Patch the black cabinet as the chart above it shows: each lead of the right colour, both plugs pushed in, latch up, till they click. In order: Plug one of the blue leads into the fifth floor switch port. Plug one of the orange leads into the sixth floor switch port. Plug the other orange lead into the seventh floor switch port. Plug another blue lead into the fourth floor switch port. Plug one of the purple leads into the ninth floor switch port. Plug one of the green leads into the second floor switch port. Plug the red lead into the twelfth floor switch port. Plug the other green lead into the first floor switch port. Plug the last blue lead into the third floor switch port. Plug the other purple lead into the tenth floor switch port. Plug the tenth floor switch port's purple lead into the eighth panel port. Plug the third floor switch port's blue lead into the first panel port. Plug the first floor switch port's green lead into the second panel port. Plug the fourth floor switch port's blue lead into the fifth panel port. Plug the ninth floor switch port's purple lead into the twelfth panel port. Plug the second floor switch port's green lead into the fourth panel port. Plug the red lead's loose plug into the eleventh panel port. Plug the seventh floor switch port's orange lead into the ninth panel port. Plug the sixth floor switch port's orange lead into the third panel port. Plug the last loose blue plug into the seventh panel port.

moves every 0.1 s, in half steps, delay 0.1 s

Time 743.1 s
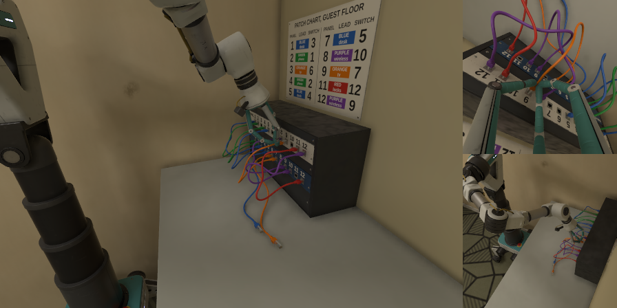C524 R529563414538591518458500591001t500486698i504500700m497500699e471461322

R500498502t500507498i485493494m514494494
R501498504t500504499i488496496m510496496
R505498507
R509498509i488495495
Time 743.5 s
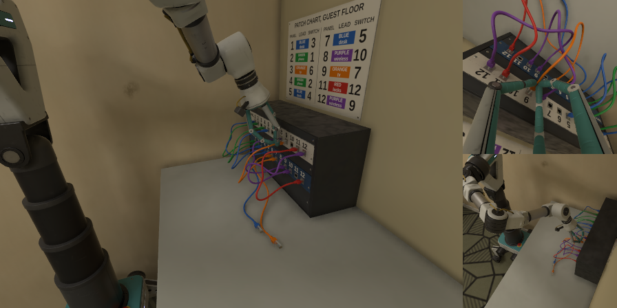C524 R529563414538591518458500591003t500485699i505501700m496500699e471461322

R513496508
R515496508
R519494509
R519496509
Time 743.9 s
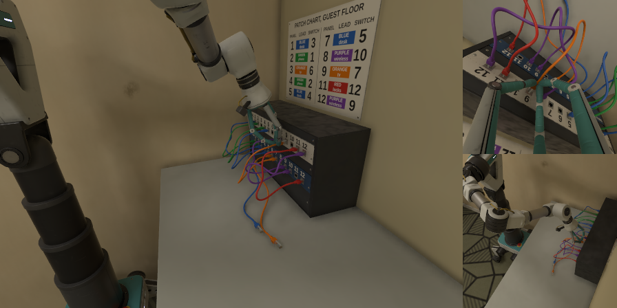C524 R531564415538591518458500591002t500485698i507500701m500500698e472461324

R521494507
R523496507t500505499
R527496510
R529496510
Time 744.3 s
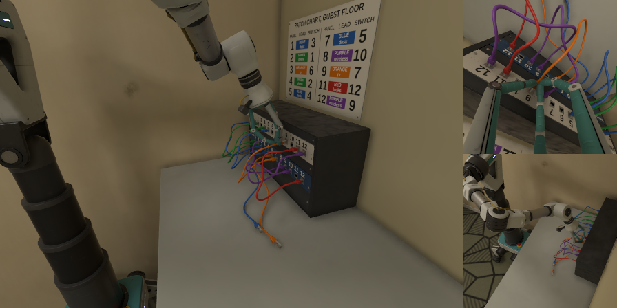C524 R531563415537591518458500591003t500486698i508501701m501501698e472461325

hold
R521498509
R515498508
R507500507
